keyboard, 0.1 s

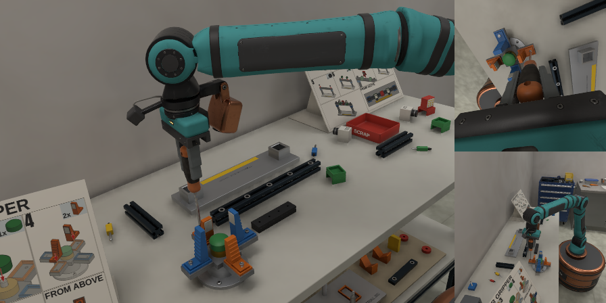R -108 403 701, 0 100 0, -53 0 85, 31. Camera 620, -4 47 88, 100 9 0

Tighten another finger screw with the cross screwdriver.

> r4 x10
